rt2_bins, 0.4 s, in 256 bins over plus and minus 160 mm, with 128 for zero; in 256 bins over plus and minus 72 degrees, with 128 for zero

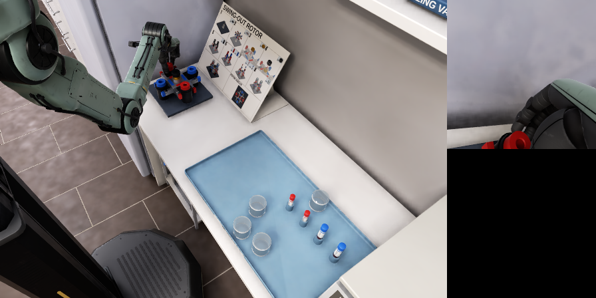R 550 467 105, 1 3 -100, 69 72 2, 29, tips 20 31 149, 31 79 150, 8 79 149, -14 51 68. Base. Camera 91 -565 949, 36 51 -79, 81 -59 -2

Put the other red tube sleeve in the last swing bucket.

0 128 128 128 128 128 128 192 127 117 131 129 134 130 128 132 129 128 128 128 128 128 128
